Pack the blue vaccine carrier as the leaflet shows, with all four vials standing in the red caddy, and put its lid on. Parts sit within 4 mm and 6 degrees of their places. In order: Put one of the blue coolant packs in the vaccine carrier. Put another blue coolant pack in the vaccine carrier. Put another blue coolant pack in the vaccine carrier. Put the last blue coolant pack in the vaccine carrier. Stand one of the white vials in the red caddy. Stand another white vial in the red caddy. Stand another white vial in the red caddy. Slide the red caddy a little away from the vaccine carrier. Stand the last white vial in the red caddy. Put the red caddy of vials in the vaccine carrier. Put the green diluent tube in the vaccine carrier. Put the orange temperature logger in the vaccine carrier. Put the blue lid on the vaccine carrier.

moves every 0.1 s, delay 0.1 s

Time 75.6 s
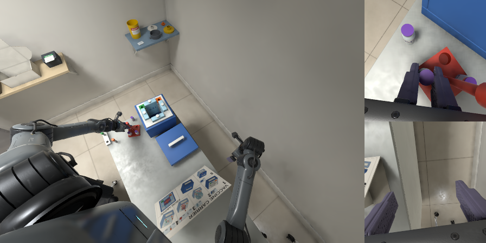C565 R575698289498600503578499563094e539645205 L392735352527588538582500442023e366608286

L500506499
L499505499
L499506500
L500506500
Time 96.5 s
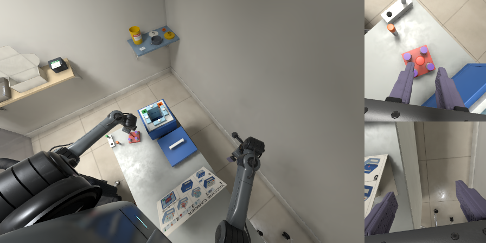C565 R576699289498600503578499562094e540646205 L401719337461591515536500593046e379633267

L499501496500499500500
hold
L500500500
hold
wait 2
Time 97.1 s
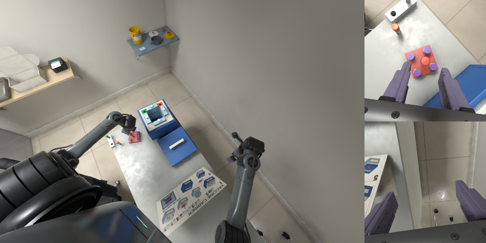C565 R576699289498600503578499562094e540646204 L401719336461591515535500594046e379633267

L497504501
L494508502
L490511504
L488513504
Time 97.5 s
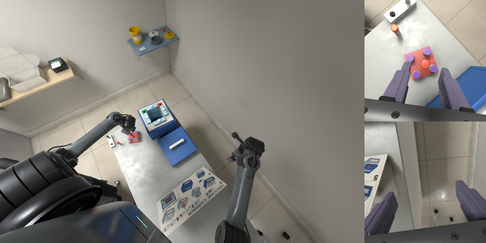C565 R576699289498600503578499562094e540646204 L399722337461591515535500594046e378632268

L490512504500501501500
L494511502
L498513501
L499515500
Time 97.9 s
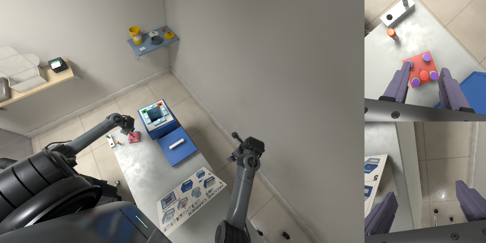C565 R576699289498600503578499562094e540646204 L395727339460590515535500594046e377629271

L500512500
L500507500500500500460
L500503500500500500460
L500502500500500500460
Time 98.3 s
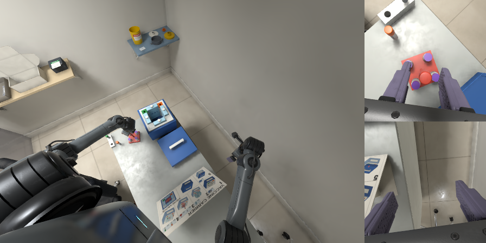C565 R576699289498600503578499562094e540646204 L395732339460590515535500594046e378630273

hold
L501500500500500500460
L501500500500500500473
hold
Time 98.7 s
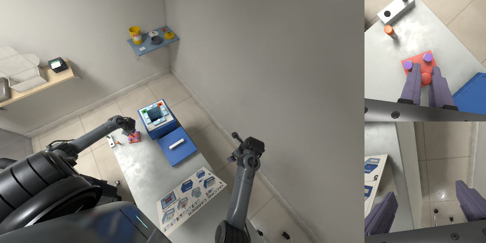C565 R576699289498600503578499562094e540646204 L395732338460590515535500594017e378630273

L500500500
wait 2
L500494500500500499500
L500486500
L499474500501501500500
L500464500500503500500
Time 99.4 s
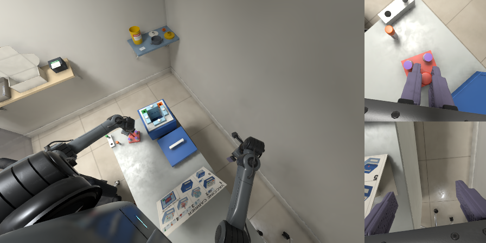C565 R576699288498600503578499562094e540646205 L395729338461591515535500594017e377629272

L500456501500509500500
L500453502500514500500
L500453502500517500500e486489491
L501456503500517501500e487489494
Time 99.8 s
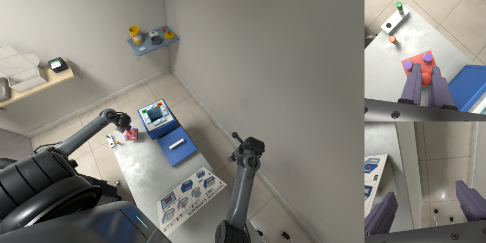C565 R576699288498600503578500562094e540646205 L396711339464591520547499588017e371626267

L504458504500518501500e488487499
L507458507500518500500e485479509
L514461511500518500500e484470523
L521466515500518500500e487465534
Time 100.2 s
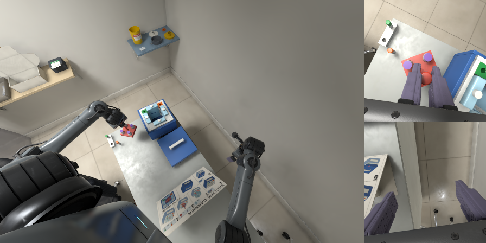C565 R576699288498600503578499562094e540646205 L397692340470591529569499572017e365619267

L527472518500518500500e492463540
L531477521500517500500e497462543
L535481523500518500500e503457546
L536485523500518500500e508464541
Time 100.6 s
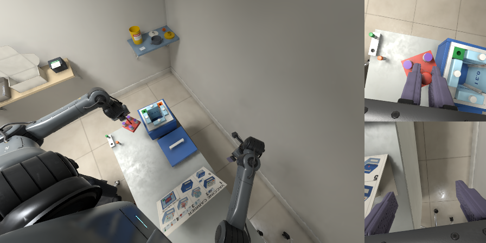C565 R576699288498600503578499562094e540646204 L409679348479591536586499551017e362603284

L536489523500518500500
L537492524500518500500
L538495524500518499500
L538497524500517499500
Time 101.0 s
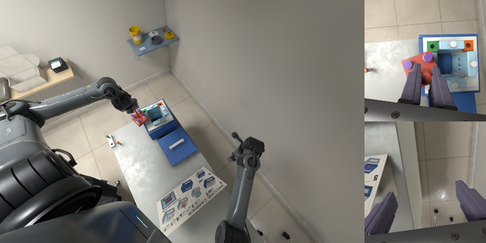C565 R576699288498600503578499562094e540646204 L424675358489591540597500526017e367596298

L538500524501516500500
L537502523501513500500
L530505519500508499500
L522508514500505499500
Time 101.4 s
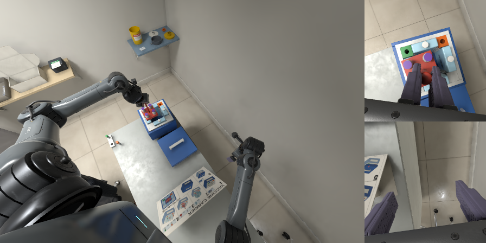C565 R576699288498600503578499562094e540646204 L441675368499591542600500502017e377606303

L512509507
L504508502
L499504501
hold
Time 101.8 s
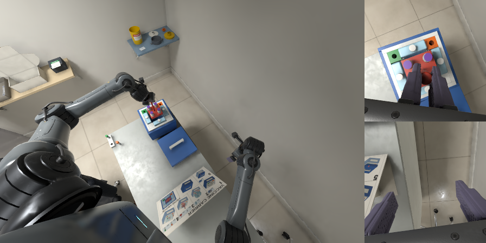C565 R576699288498600503578499562094e540646204 L447679372501591542600499498017e382610304

hold
hold
L500504500501500501500
L500511501
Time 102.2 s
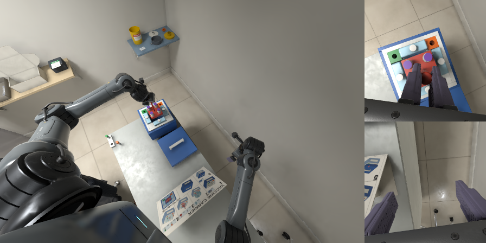C565 R576699289498600503578499562094e540646204 L447679372501591542600499498017e382610304

L501521500
L501530500e502512492
L500541499
L499549499
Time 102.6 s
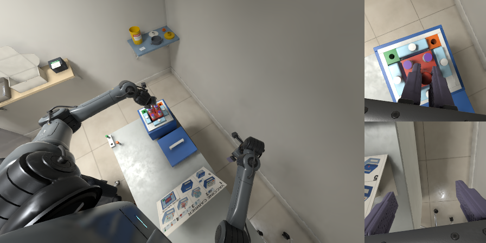C565 R576699289498600503578499562094e540646204 L447690372501591542600500498017e383614302

L499551500
L500549500
L500542500
L500535500
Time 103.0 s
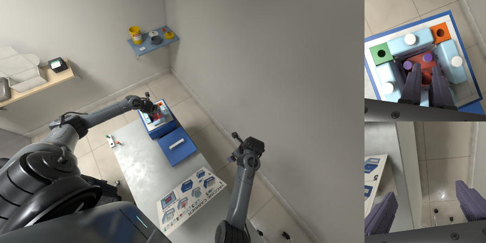C565 R576699288498600503578499562094e540646204 L447714372501591542600500498017e388622299

L500528500
L500522500
L501515500
L500508500
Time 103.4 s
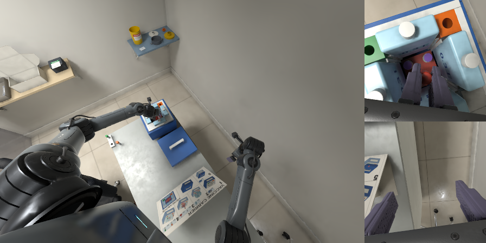C565 R576699288498600503578499562094e540646204 L447724372501591543600500498017e392625298

L500503500
hold
hold
L499501500501500500517
hold
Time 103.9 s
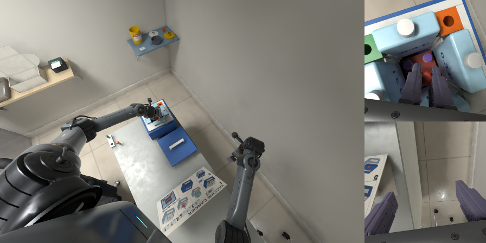C565 R576699288498600503578499562094e540646204 L447725372501591542600500498017e393626298

hold
hold
L501500500
hold
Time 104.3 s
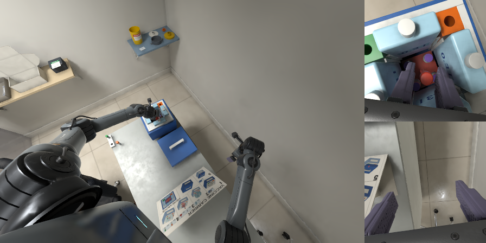C565 R576699289498600503578499562094e540646204 L447725372501590543600500498034e393626298

L500497499
L500491498
L499483498
L500474498
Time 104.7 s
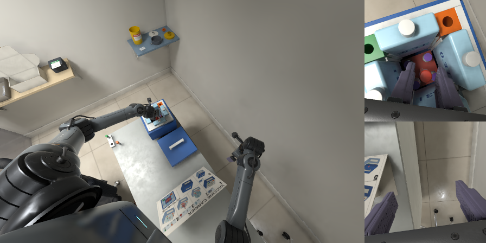C565 R576699289498600503578499562094e540646204 L447721372501590543600500498034e390624298

L497470497499499500500e486491499
L493473496499498500500
L483481493500497500500
L471489489500495500500
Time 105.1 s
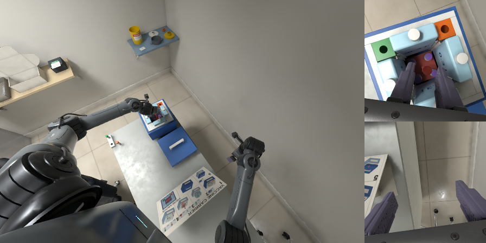C565 R576699289498600503578500562094e540646204 L445711370500590543600500500034e386621298

L460498485500493500500
L454504483500491500500
L451509481500490500500
L452511481500490500500
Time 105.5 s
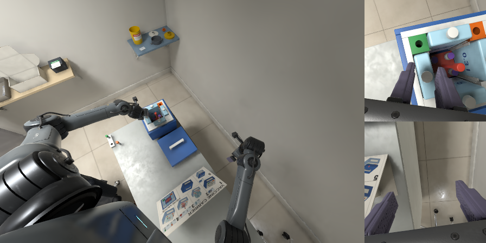C565 R576699288498600503578500562094e540646205 L427710363495590543599500512034e374612295

L452513481500490500500
L453514482500490500500e485485490
L453515482500490500500
L453516481500489500500
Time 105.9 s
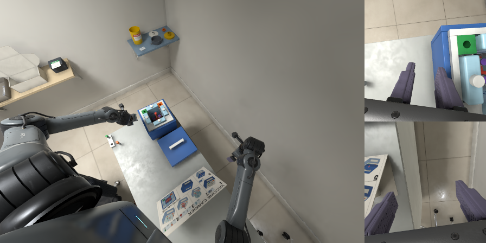C565 R576699289498600503578499562094e540646204 L406716355489590541596500527034e366604291

L452517482500489501500
L453518482500490501500
L454518482500490500500
L454519481500490500500
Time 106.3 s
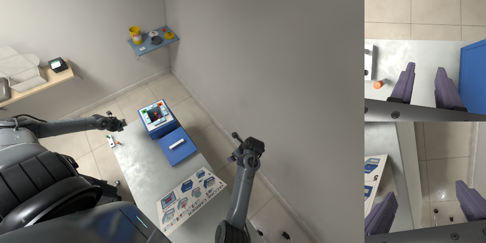C565 R576699289498600503578499562094e540646204 L382725346481590539590500544034e361600286

L454519482500490500508
L454520482500490500500
L456520483500491500500
L458521484500492500500
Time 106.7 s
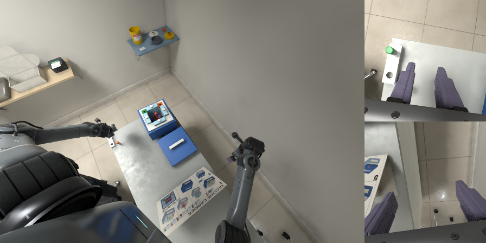C565 R576699289498600503578499562094e540646204 L364732340476590536583500555034e360602282

L463519486500494500500
L470517489500496501500
L479514493500498501500
L488510496
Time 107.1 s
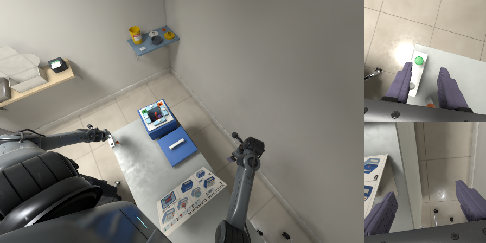C565 R576699288498600503578499562094e540646204 L349741334473590534579500562042e362610277

L494505498
L498502499500500500500
hold
hold
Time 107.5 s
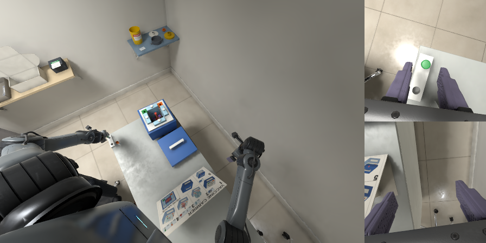C565 R576699289498600503578499562094e540646204 L347743333473590534579500562042e363611276

hold
L498504503
L496509506
L495513508500499500500
L494514509
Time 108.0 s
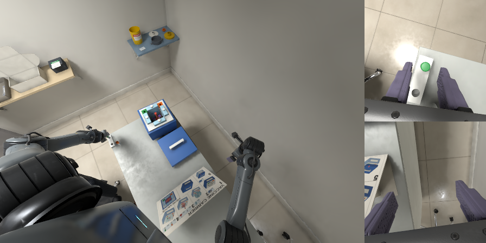C565 R576699289498600503578499562094e540646204 L346745335473590534578500562042e366616276

L495514506
L498512503
L500509501
L500506500500500500471
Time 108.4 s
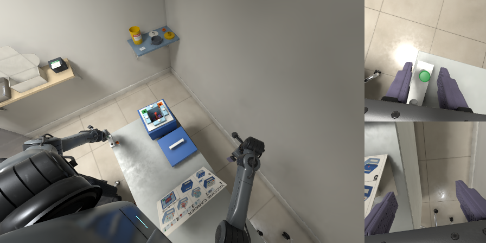C565 R576699289498600503578499562094e540646204 L344751337473590533578500562042e371621277

L499504500
hold
hold
L500500500
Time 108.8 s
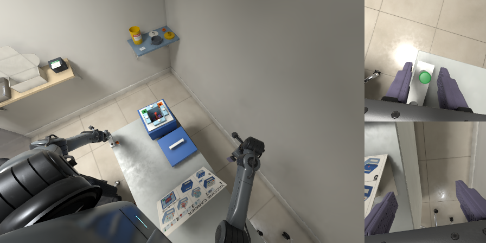C565 R576699289498600503578499562094e540646204 L344753337473590533578500562042e373624278

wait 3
L500500500500500500494
hold
hold
L500494500
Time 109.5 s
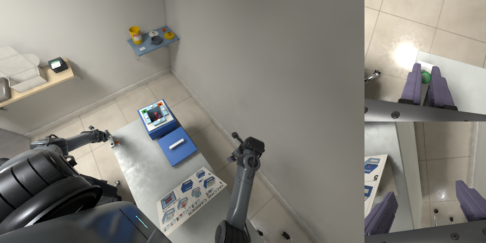C565 R576699289498600503578499562094e540646204 L344753337473590533578500562017e373624278

L500486500
L500475501
L504467503
L515464508e478465505
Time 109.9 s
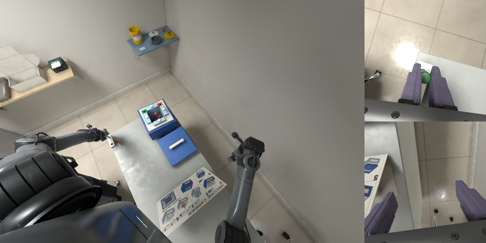C565 R576699288498600503578500562094e540646205 L345743338473590534578500563017e364613278

L526465514
L534468518500501500500
L538470521500502500500
L540473522500503500500
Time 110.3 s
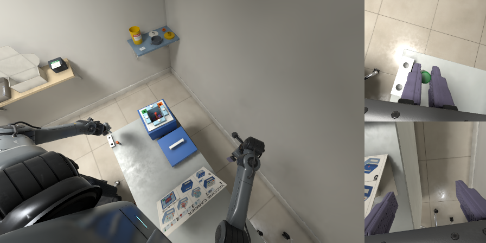C565 R576699289498600503578499562094e540646204 L357730344473590534579500562017e360603281

L541475523500504500500
L542477523499504499500
L543478523499504499500
L543479524500504500500
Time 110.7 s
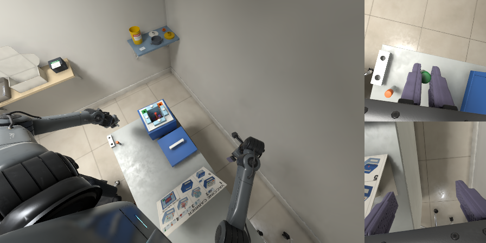C565 R576699289498600503578499562094e540646204 L375719354476590535582500557017e361597288

L544480524500504500500
L544481524500504500500
L544482524500505500500
L544483524500504499500
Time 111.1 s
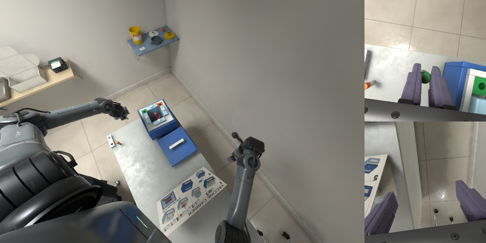C565 R576699289498600503578499562094e540646204 L397709365478590537586500551017e367603293

L544484524500503499500
L543486523
L540489521
L532493517
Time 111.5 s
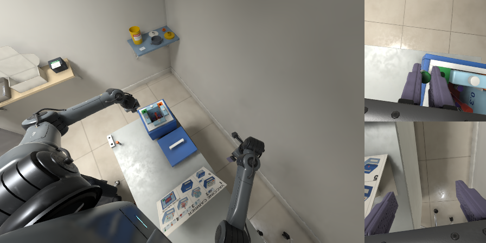C565 R576699289498600503578499562094e540646204 L413703374480591537588499548017e375610297

L524498513
L514508507
L506515503
L501516500
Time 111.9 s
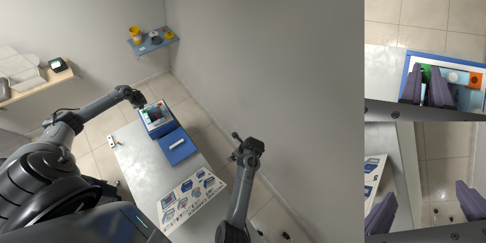C565 R576699288498600503578499562094e540646204 L423705379480591537587500548017e385617301

L500511500
L500506500
hold
hold
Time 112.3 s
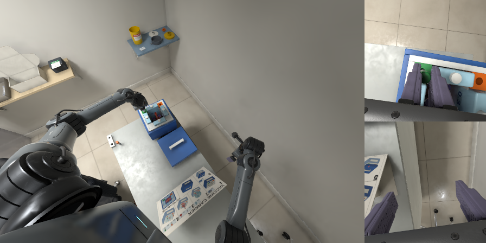C565 R576699289498600503578499562094e540646204 L423709379480591537587500548017e386618301

hold
L499501500
L499503501500500501500
L499505501
L500506500
L500506499
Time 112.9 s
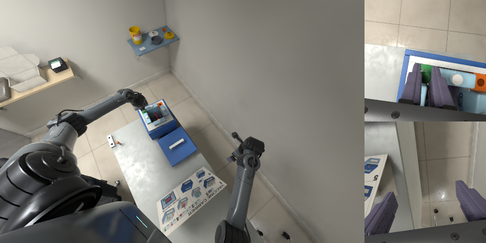C565 R576699289498600503578499562094e540646204 L422710379479590537587500548017e386619301

L500506500
L500505500
L500505500
L500505500
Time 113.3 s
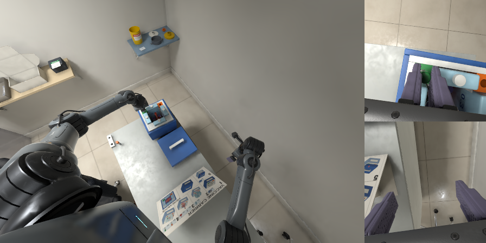C565 R576699289498600503578499562094e540646204 L422712379479590537587500548017e387619301

L500505500
L500506500
L500506500
L500505500
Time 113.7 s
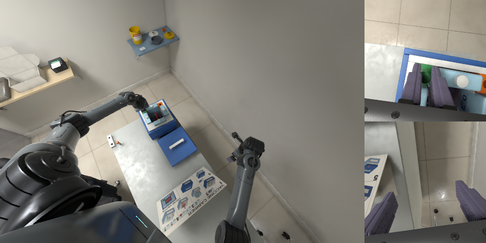C565 R576699289498600503578499562094e540646204 L422715379479590537587500548017e388620301

L500505500501500500500
L500506500
L500506500
L500505501
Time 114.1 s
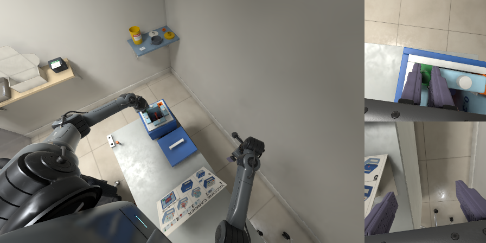C565 R576699288498600503578499562094e540646204 L422717379479590538587500548017e389621300

L500505500
L500506500
L500506500
L500506500
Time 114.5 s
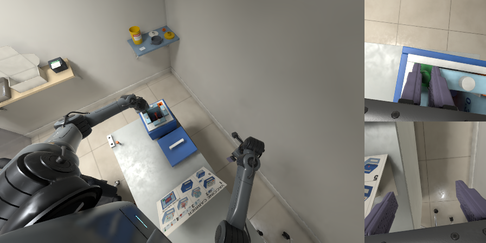C565 R576699289498600503578499562094e540646204 L422720379479590538587500548017e390622300

L500505500
hold
hold
L500500500500500500510
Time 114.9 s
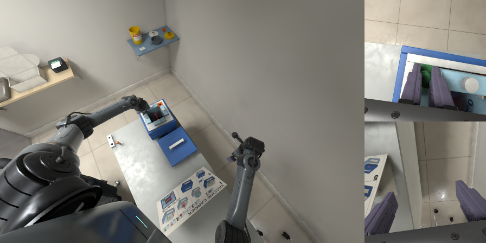C565 R576699289498600503578499562094e540646204 L422722379479590538588500548017e391623300

L500500500500500500506
hold
hold
hold
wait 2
